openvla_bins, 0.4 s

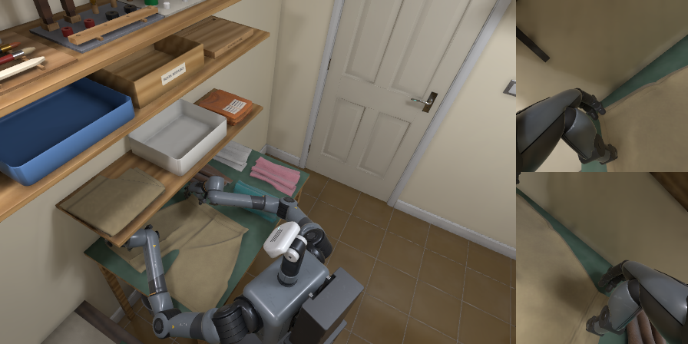R -330 139 1679, -19 63 75, -85 -49 20, 60, tips 17 8 124, 27 84 125, 6 85 125, -16 85 121. L -610 325 1467, -19 64 74, 85 49 -20, 60, tips 17 -8 124, 27 -85 125, 6 -85 124, -16 -85 121. Base. Camera 1365, 7 -70 -71

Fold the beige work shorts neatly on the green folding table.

99 121 151 114 142 112 161 128 128 128 128 128 128 128 128 128 128 128 128 88 114 156 115 145 112 161 128 128 128 128 128 128 128 128 128 128 128 128 128 128 128
